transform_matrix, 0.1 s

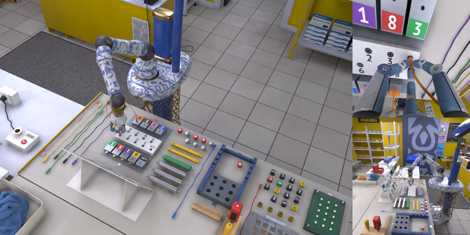R 522 96 908, -2 -7 -100, -29 -95 7, 8, tips 0 -12 147, 10 6 147, -10 6 147. Base. Camera 1536 928 2382, -62 -29 -72, -46 88 4
matrix: 0.955 -0.295 -0.022 0.522 -0.295 -0.953 -0.067 0.096 -0.001 0.071 -0.997 0.908; gripper: 0.008; thumb: 0.000 -0.012 0.147; index: 0.010 0.006 0.147; middle: -0.010 0.006 0.147
base: 0.000 0.000 0.000

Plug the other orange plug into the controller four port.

matrix: 0.955 -0.294 -0.025 0.522 -0.295 -0.953 -0.071 0.097 -0.003 0.075 -0.997 0.906; gripper: 0.000; thumb: 0.000 -0.006 0.144; index: 0.003 0.002 0.143; middle: -0.003 0.002 0.143
